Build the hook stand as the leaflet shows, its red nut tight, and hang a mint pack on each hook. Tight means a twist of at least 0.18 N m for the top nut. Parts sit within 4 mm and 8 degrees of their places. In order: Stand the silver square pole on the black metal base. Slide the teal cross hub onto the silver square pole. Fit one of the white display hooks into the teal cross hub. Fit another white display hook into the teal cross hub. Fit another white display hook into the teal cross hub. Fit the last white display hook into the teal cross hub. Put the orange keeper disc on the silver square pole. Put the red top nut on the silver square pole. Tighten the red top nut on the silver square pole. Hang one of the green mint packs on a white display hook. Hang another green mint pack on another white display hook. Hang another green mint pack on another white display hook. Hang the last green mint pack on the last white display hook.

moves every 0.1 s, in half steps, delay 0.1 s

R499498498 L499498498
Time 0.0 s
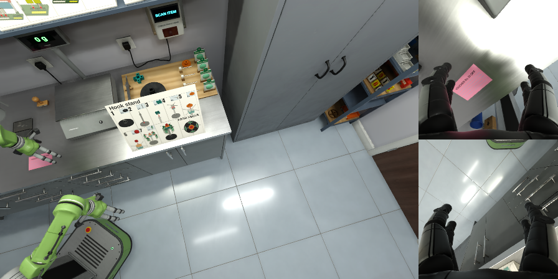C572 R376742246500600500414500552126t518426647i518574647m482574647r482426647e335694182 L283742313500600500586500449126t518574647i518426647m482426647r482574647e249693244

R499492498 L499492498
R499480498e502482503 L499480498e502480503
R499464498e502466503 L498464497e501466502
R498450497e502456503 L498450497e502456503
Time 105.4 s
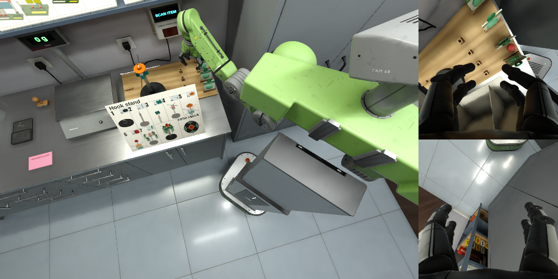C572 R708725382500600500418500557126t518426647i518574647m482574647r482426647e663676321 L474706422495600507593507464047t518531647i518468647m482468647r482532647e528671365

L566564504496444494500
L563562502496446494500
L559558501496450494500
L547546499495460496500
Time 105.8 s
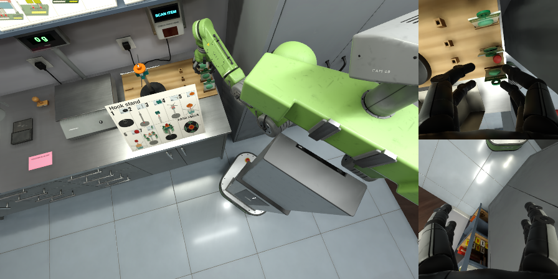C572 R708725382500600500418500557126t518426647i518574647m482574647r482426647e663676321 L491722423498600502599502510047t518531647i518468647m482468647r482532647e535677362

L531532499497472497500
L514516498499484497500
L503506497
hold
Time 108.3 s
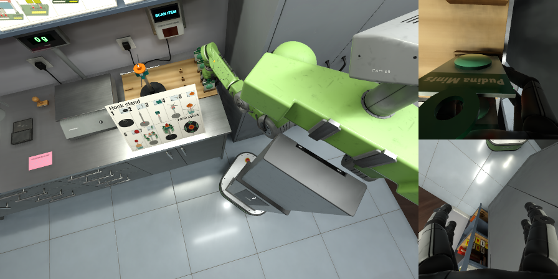C572 R708725382500600500418500557126t518426647i518574647m482574647r482426647e663676321 L497754423500600500596500528025t518521647i518479646m482479646r482521647e539691359

Lt500494500i500504500m500505500r500495500
hold
Lt500494500i500504500m500505500r500495500
Lt500495500i500505500m500505500r500495500
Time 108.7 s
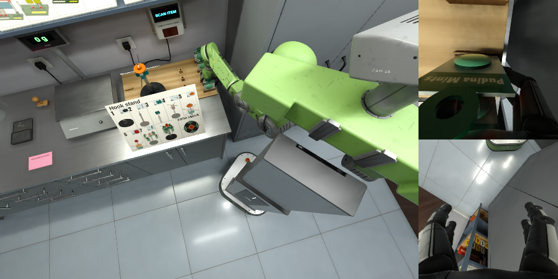C572 R708725382500600500418500557126t518426647i518574647m482574647r482426647e663676321 L497754423500600500596500528017t518516647i518482646m482483647r482517647e539691359

Lm500504500r500495500
Lt500499500i500502500m500501500r500499500
Lt500494497i500507497m500508497r500492497
Lt500490496i500513495m500514495r500487495
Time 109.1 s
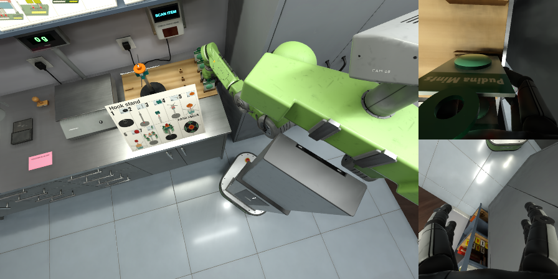C572 R708725382500600500418500557126t518426647i518574647m482574647r482426647e663676321 L497754423500600500596500528011t518513647i518485647m482486647r482514647e539691359

Lm500513495
Lt500493497i500508497m500510496r500492496
Lt500495498i500506498m500505498r500495498
Lt500496499i500504499m500503499r500498499
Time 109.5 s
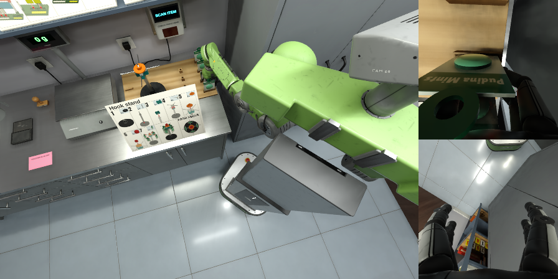C572 R708725382500600500418500557126t518426647i518574647m482574647r482426647e663676321 L497754423500600500596500528003t519509645i518490645m482492645r482508644e539691359

Lt499498500i500502500m500501500r500499500
Li500502500r500500501
Li500501500m500500501
Lt500500499r500501500
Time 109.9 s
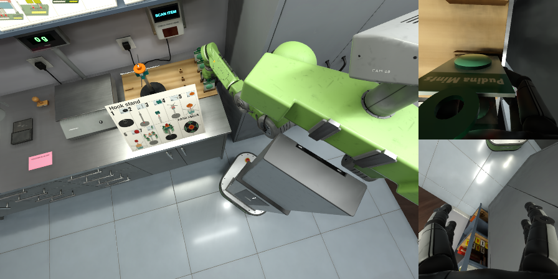C572 R708725382500600500418500557126t518426647i518574647m482574647r482426647e663676321 L497754423500600500596500528004t519510646i518489646m482491645r482509645e539691359

L499490497t500501500i500501500m500499500r500501500
L499474497
L502460496i500500501r500501501
L502452496
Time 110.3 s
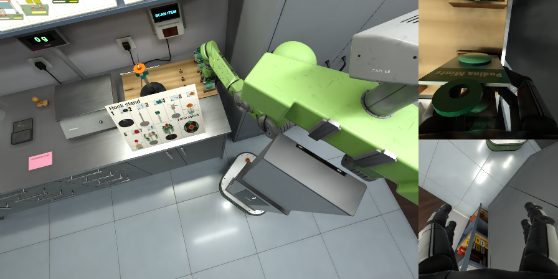C572 R708725382500600500418500557126t518426647i518574647m482574647r482426647e663676321 L496751423500600500596500528006t519511646i518489646m482491646r482509645e539690359

L502448496t499500500r500502501e498488504
L499446497m500499501e498496505
L499446497i500499500
L499446497
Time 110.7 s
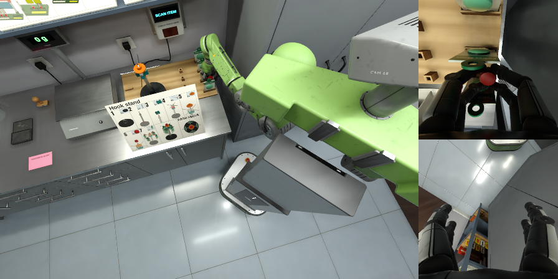C572 R708725382500600500418500557126t518426647i518574647m482574647r482426647e663676321 L497739423500600500596500528006t519511647i518489647m482490646r482510646e539687359

L499448497m500499500
L499452497500500500500
L501466498
L502484496
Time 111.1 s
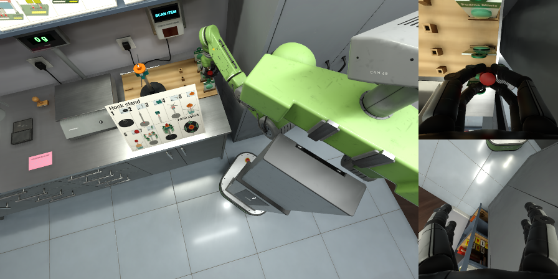C572 R708725382500600500418500557126t518426647i518574647m482574647r482426647e663676321 L496729423499600500596500528006t519511647i518489646m482490646r482510646e539682360

hold
hold
hold
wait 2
L498500499
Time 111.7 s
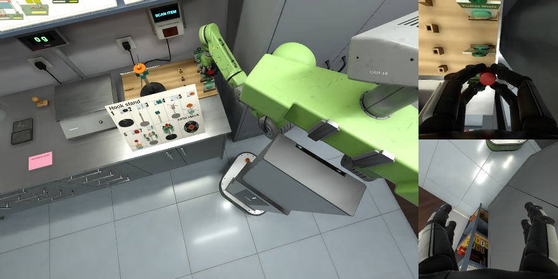C572 R708725382500600500418500557126t518426647i518574647m482574647r482426647e663676321 L497728423500600500596500528006t519511647i518489646m482490646r482510646e538680360

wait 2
L502498496
hold
L497496497
L481482494
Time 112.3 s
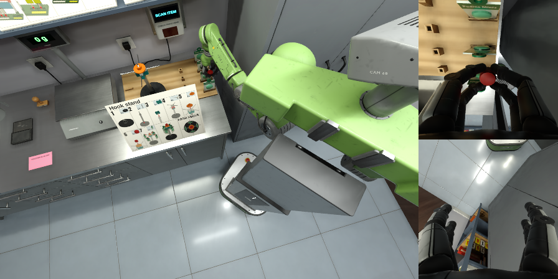C572 R708725382500600500418500557126t518426647i518574647m482574647r482426647e663676321 L496728424500600500596500528006t519511647i518489646m482490646r482510646e538681360

L462466491
L441450489500498500500
L428440485500494500500
L420434483500484500500
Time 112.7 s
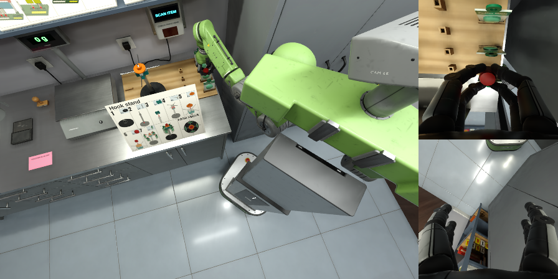C572 R708725382500600500418500557126t518426647i518574647m482574647r482426647e663676321 L489722422500600500596500529006t519511647i518489646m482490646r482510646e534677363

L416432481499474502500
L415434479501468503500
L413436478501468503500
L413436478500470500500
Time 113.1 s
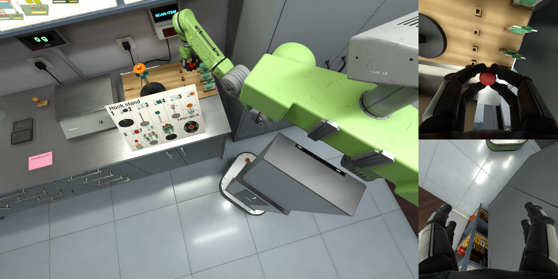C572 R708725382500600500418500557126t518426647i518574647m482574647r482426647e663676321 L473709419500600500591500542006t519511647i518489646m482490646r482510646e523667367

L413438478499470502500
L411442477501468503500
L410444476501468503500
L406448475501468503500
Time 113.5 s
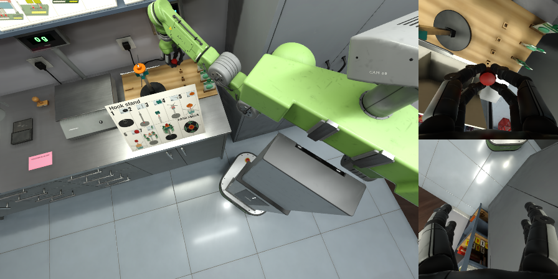C572 R708725382500600500418500557126t518426647i518574647m482574647r482426647e663676321 L451695415500600500576500565006t519511647i518489646m482490646r482510646e510654370

L405452476501470503500
L403456476501470503500
L402464475500470504500
L404480478502478505500
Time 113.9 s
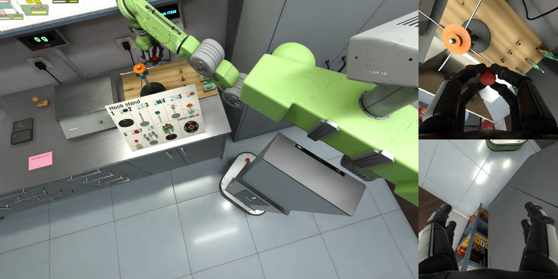C572 R708725382500600500418500557126t518426647i518574647m482574647r482426647e663676321 L430684410501600499559500581006t518511647i518489646m482490646r482510646e494641373

L413494482503486503500e431488506
L441512489e454510505
L470526493
L490522498500500504500
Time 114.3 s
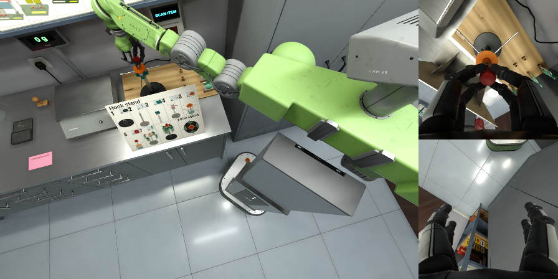C572 R708725382500600500418500558126t518426647i518574647m482574647r482426647e663675321 L412683406501600500549500587006t518511647i518489646m482490646r482510646e480635373

hold
hold
hold
hold
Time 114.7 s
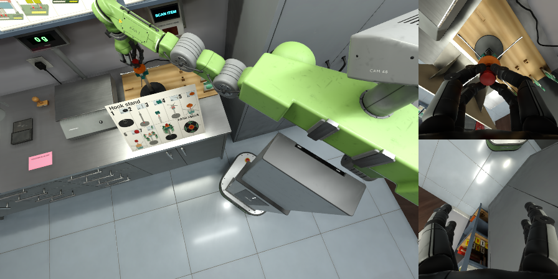C572 R708725382500600500418500558126t518426647i518574647m482574647r482426647e663676321 L411685406499600499549501587006t518511647i518489646m482490646r482510646e479637374

hold
hold
L502500496
hold
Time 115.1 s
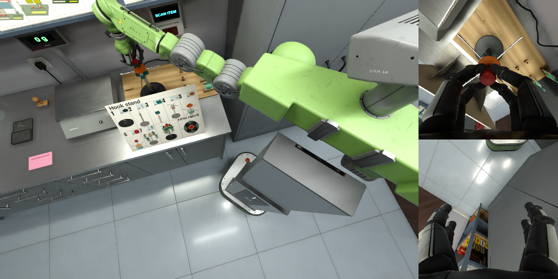C572 R708725382500600500418500557126t518426647i518574647m482574647r482426647e663676321 L410686406499600500549501587006t518511647i518489646m482490646r482510646e479638374

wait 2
L503498497
L505500498503500499500
L505504498
L503508497
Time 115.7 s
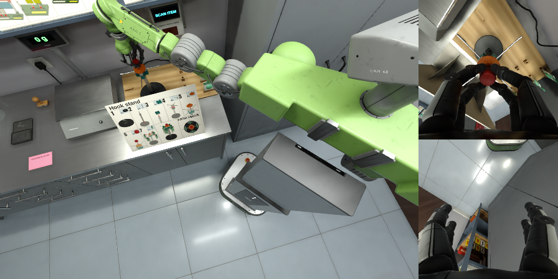C572 R708725382500600500418500557126t518426647i518574647m482574647r482426647e663676321 L411686407499600500549501587006t518511647i518489646m482490646r482510646e480638373

L503512497
L502514496
L502510496
hold
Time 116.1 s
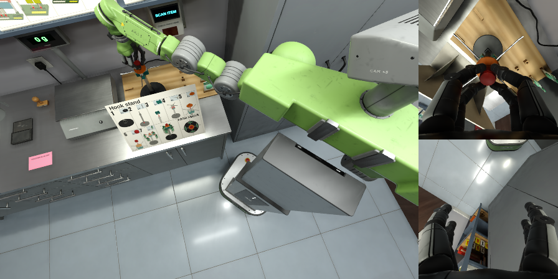C572 R708725382500600500418500557126t518426647i518574647m482574647r482426647e663676321 L411689407500600500549500587006t518511647i518489646m482490646r482510646e480640373

hold
L502500496500522500500
L502500496500548500500
L502498495500576500500
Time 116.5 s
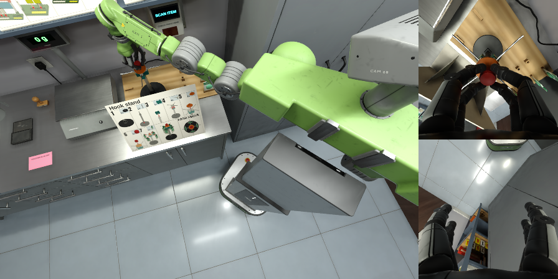C572 R708725382500600500418500557126t518426647i518574647m482574647r482426647e663676321 L411689407499600500554500584006t518511646i518489646m482490646r482511646e480641373

Re499498502 L502500495500596500500e495524502
L502500495500604500500
L502498495500606500500
L503500493500606500500
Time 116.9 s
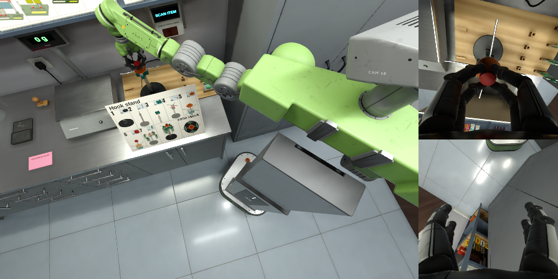C572 R708726382500600500418500557126t518426647i518574647m482574647r482426647e663676321 L411689407499600501591500541006t518511646i518488646m482490646r482511646e479645374

L502500495500606500500
L501500494498606499500
L501500494498606499500
L501500494501608498500
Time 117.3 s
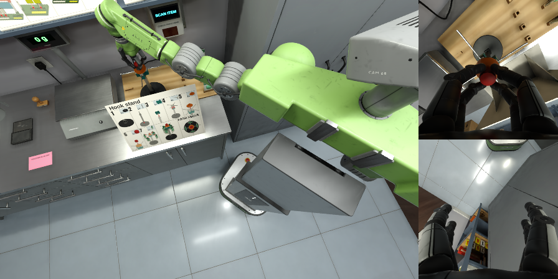C572 R708725382500600500418500558126t518426647i518574647m482574647r482426647e663675321 L411689406500600501589500454006t518511646i518488646m482490646r482511646e478648374

L500500496501606498500
L500498496500606500500
L500500496500606500500
L500500496500606500500
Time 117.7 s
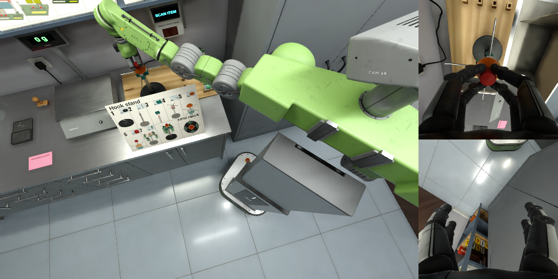C572 R708725382500600500418500558126t518426647i518574647m482574647r482426647e663675321 L411689406501600500527500404006t518511646i518488646m482490646r482511646e477649374

L500500496500606500500
L502498496500606500500
L501500498500606500500
L499500497500608500500
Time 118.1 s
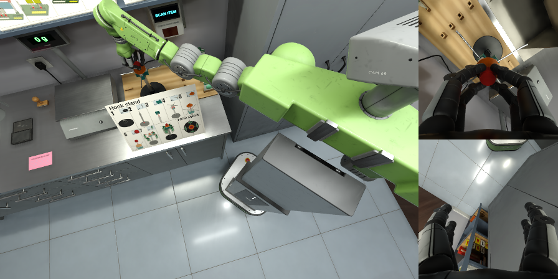C572 R708725382500600500418500557126t518426647i518574647m482574647r482426647e663675321 L411689406501600500458500409006t518511646i518488646m482490646r482511646e477649374

L499500497500608500500
L501498498500606500500
L503498499500606500500
L503500499500606500500
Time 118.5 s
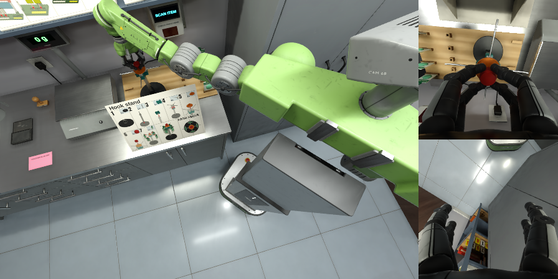C572 R708725382500600500418500557126t518426647i518574647m482574647r482426647e663675321 L410689406501600499403501477006t518511646i518488646m482490646r482511646e477648375

L501500498500606500500
L502498496502606501500
L503500497502602501500
L503500497500584500500
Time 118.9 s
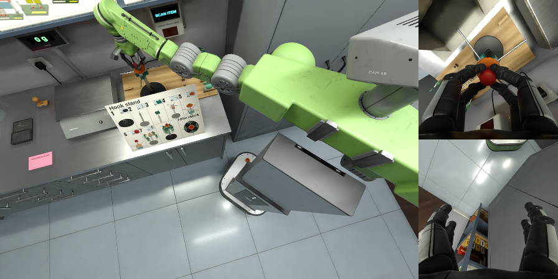C572 R708725382500600500418500557126t518426647i518574647m482574647r482426647e663675321 L410689406500600499411501546006t518511646i518488646m482490646r482511646e477649375

L503500497500562500500
L502498496500534500500
L502498496
hold
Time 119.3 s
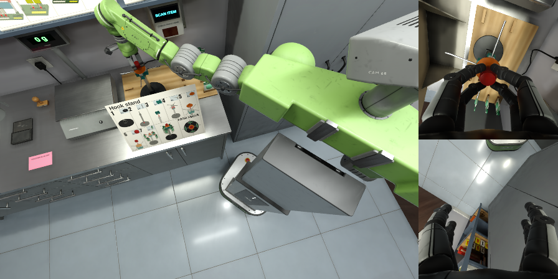C572 R708725382500600500418500557126t518426647i518574647m482574647r482426647e663675321 L411689407500600499450500586006t518511646i518488646m482490646r482511646e477650375

hold
Lt500501500m500499501
Lt500504500i500497500m500496501r500503500
Lt500507500i500493500m500492501r500507500
Lt500509500i500492500m500490500r500509500
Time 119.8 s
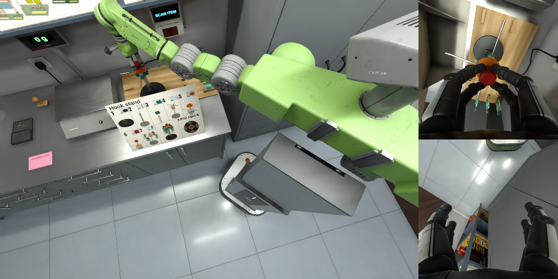C572 R708725382500600500418500557126t518426647i518574647m482574647r482426647e663675321 L411689407500600499451500587009t519513646i518487646m482489646r482512646e477650375

Li500493500m500491500
Li500495500m500492500
Li500496500m500494501
Lm500496501
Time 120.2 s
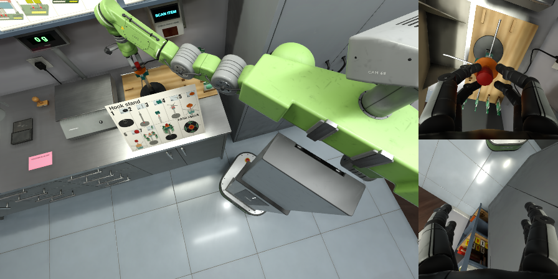C572 R708725382500600500418500557126t518426647i518574647m482574647r482426647e663675321 L410689407500600499451501587025t519520646i518479646m482479646r482520646e477650375

Li500500501m500500501
Li500501500m500502500
L502498496500494500500
L502500496502474501500
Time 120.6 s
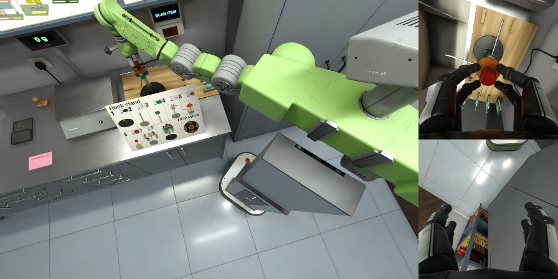C572 R708725382500600500418500557126t518426647i518574647m482574647r482426647e663675321 L410689407500600499450500587026t519521646i518478647m482478647r482520646e477650375

L502498496502450501500i500501500
L502498495500424500500
L502498495500406500500
L502500495502398501500
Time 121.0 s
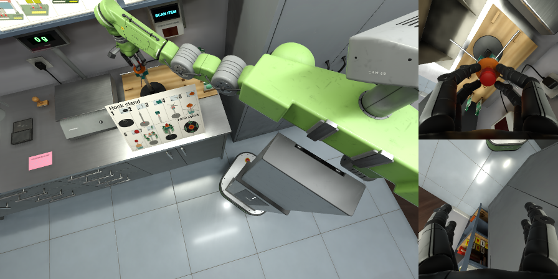C572 R708725382500600500418500557126t518426647i518574647m482574647r482426647e663675321 L410689407500600499417500556025t519521646i518479647m482479647r482520646e477650375

L502498495502396501500
L502498496500398500500
L502498496500398500500
L502498495502398501500
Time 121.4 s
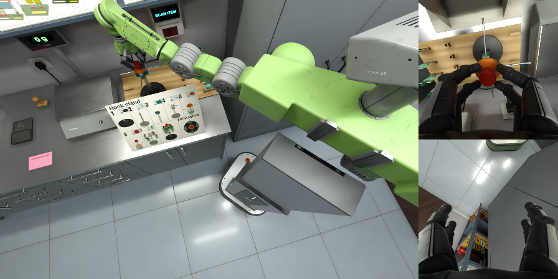C572 R708725382500600500418500557126t518426647i518574647m482574647r482426647e663675321 L410690407500600500400500491025t519521646i518480647m482479647r482520646e477649375

L502500495502396501500
L502498495500396500500
L502498496501398498500
L502498496502398501500
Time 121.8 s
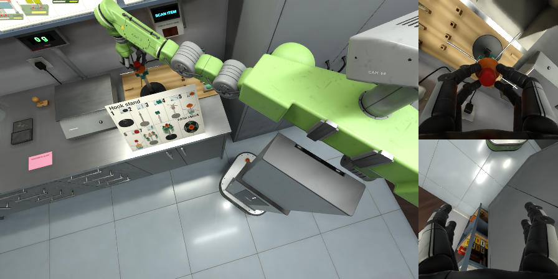C572 R708725382500600500418500557126t518426647i518574647m482574647r482426647e663675321 L410690406500600499443499418025t519521646i518480647m482479647r482520646e478647374

L502498495502396501500
L502500495502398501500
L500498496500398500500
L502498496500398500500
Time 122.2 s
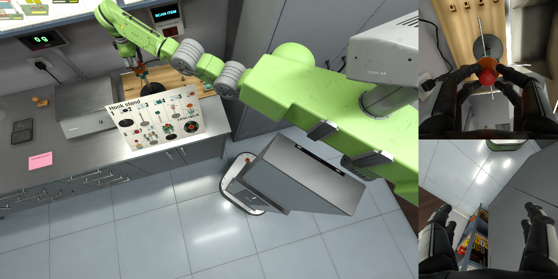C572 R708725382500600500418500557126t518426647i518574647m482574647r482426647e663675321 L410690406499600500518500402025t519521646i518480647m482479647r482520646e479643373

L502498496502398501500
L502498496502398501500
L502496496502396501500
L502498496502398501500
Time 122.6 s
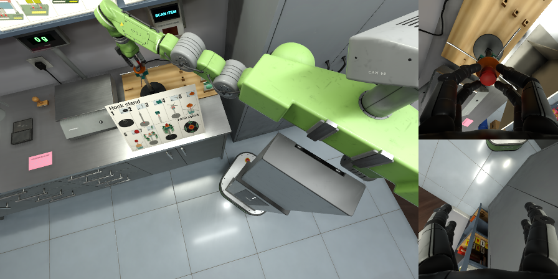C572 R708725382500600500418500557126t518426647i518574647m482574647r482426647e663675321 L410690406500600500582500443025t519521646i518480647m482479647r482520646e480637373

L502498496500398500500
L502498496500396500500
L502498496502398501500
L502498496502398501500
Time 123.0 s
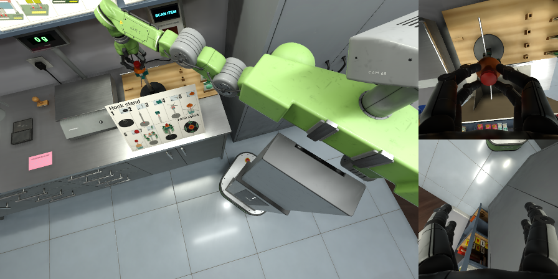C572 R708725382500600500418500557126t518426647i518574647m482574647r482426647e663675321 L410690406500600500600500508025t519521646i518480647m482479647r482520646e480632373

L502498496500398500500
L502498496500396500500
L502498496500404500500
L502498496500424500500
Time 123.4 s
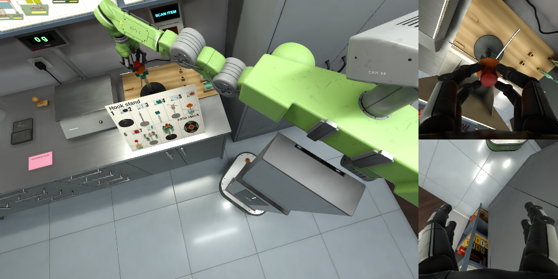C572 R708725382500600500418500557126t518426647i518574647m482574647r482426647e663675321 L410690406500600500558500582025t519521646i518480647m482479647r482520646e480632373

L502498496502448501500
L502498495502474501500
L502498495500492500500
hold
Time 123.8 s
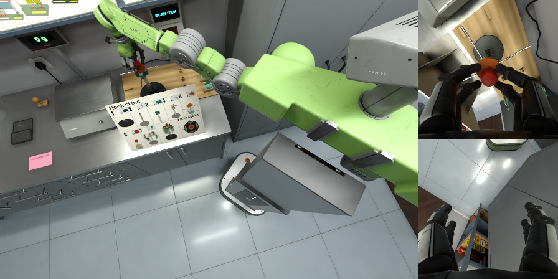C572 R708725382500600500418500557126t518426647i518574647m482574647r482426647e663675321 L410690406500600500528500596025t519521646i518480647m482479647r482520646e480632373

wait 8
Lt500497500i500504500m500504500r500497500
Lt500496500i500505500m500505500r500495500e502512501
Lt500496500i500505500m500505500e499514502
L503498497t500496500i500505500m500505500r500495500
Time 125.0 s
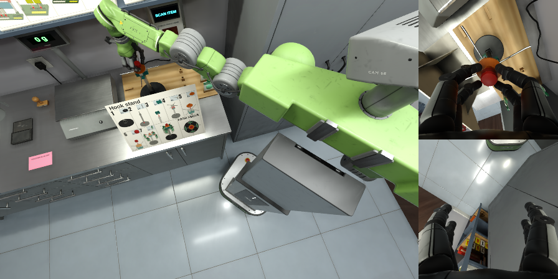C572 R708725382500600500418500557126t518426647i518574647m482574647r482426647e663675321 L410690406500600500528500596020t519518646i518482647m482482647r482518646e480633373

Lt500496500i500504500m500505500r500496500
Lt500499500i500502500m500502500r500499500
Lt500493498i500511496m500511496r500490496
Lt500487494i500519491m500519491r500482491
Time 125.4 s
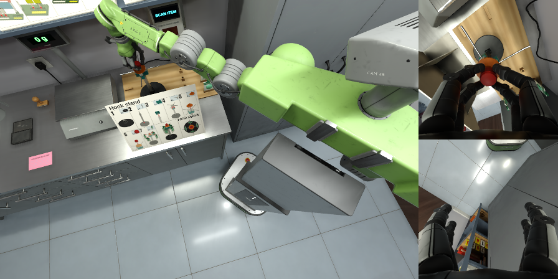C572 R708725382500600500418500557126t518426647i518574647m482574647r482426647e663676321 L411690406500600500528500596012t519514646i518487647m482486647r482514646e480634373

Lt500485494i500521490m500521490r500480491
Re499498502 Lt500490496i500516493m500515493r500484493e499508502
Lt499493497i500512495m500511495r500487495
Re499498502 Lt499494498i500511496m500509496r500489496e497512501
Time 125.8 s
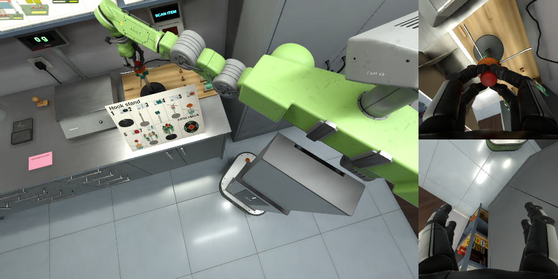C572 R708725382500600500418500557126t518426647i518574647m482574647r482426647e663676321 L410690406500600500528500596000t519509645i518492645m482493644r482509644e480635373

L502496495500506500500t499496499i500509497m500507498r500491497
L502496495500526500500t499497499i500507497m500505498r500493498
L502498496500548500500t499498499i500505498m500504499r500495498
L502500496500574500500t499499500i500503499m500502500r500496499
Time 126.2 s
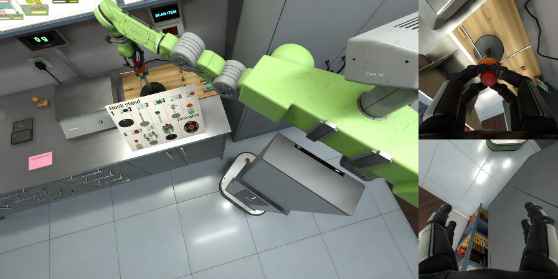C572 R708725382500600500418500558126t518426647i518574647m482574647r482426647e663675321 L411690406500600500536500593001t519509645i518492646m482493645r482509645e480637373

L502500496500594500500i500502499m500501500r500497499
L502500496500600500500t499500500i500500499m500499500r500499500
L502502495500600500500i500499500m500499500
L502502495501600498500t499501500m500498500r500499500
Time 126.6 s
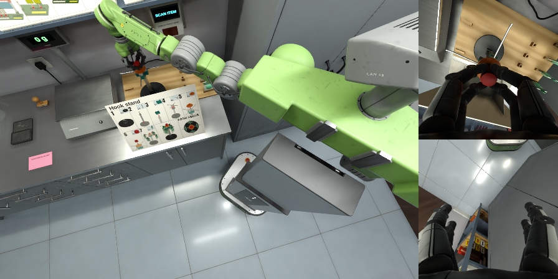C572 R708725382500600500418500558126t518426647i518574647m482574647r482426647e663675321 L410690406499600500585501552003t519510646i518491646m482492646r482510646e479640373

L502502496501600498500r500500501
L502502496500600500500r500501500
L502502496500600500500
L502502496500600500500r500501500
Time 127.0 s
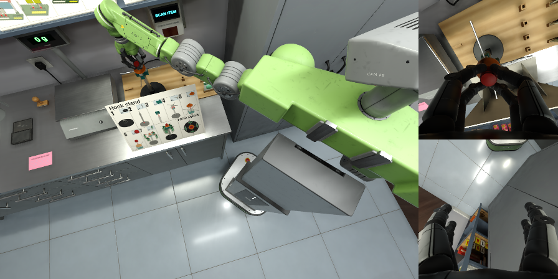C572 R708725382500600500418500558126t518426647i518574647m482574647r482426647e663675321 L411690406500600500598500479004t519510646i518490646m482491645r482510646e479644374

L500500496500600500500
L501502494498602499500
L502502495498600499500r500499500
L502502496501600498500
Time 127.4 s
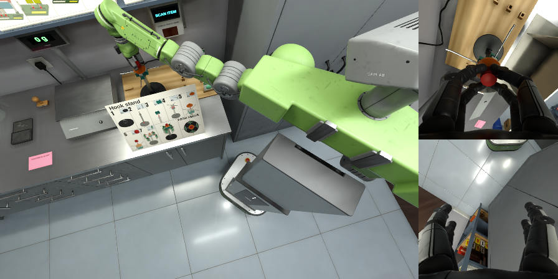C572 R708725382500600500418500557126t518426647i518574647m482574647r482426647e663675321 L410690406499600500556500417004t519510646i518490646m482491645r482510646e478647374

L502502496501600498500
L502500496500600500500
L502502496500600500500
L502502496500602500500
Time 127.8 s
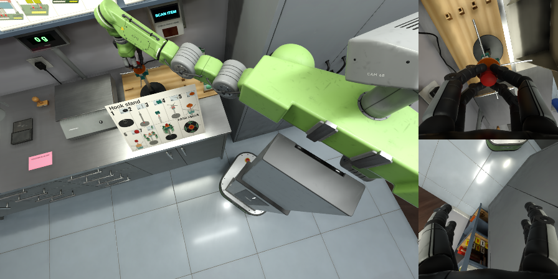C572 R708725382500600500418500557126t518426647i518574647m482574647r482426647e663675321 L411690406500600500483500401004t519510646i518490646m482491645r482510646e478648374

L502502496500602500500r500500501
L502502496498600499500
L502502495498600499500
L502502496500600500500m500499501r500501500
